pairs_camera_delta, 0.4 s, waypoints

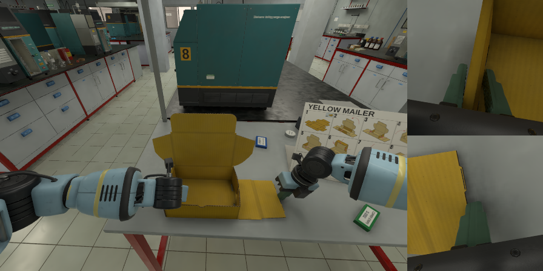R 287 224 581, -17 72 67, 99 11 13, 0. L -125 203 585, -18 30 94, 97 20 12, 23. Base. Camera 1394, 0 -80 -60

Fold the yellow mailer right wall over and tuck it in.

R: position x=-3 y=-5 z=-4 rotation rx=+8.8 ry=-6.4 rz=+11.4 | L: position x=-4 y=+12 z=+12 rotation rx=+0.6 ry=-1.1 rz=+0.8 grip=-3 | base forward=+0 left=+0 turn_left=+0.0
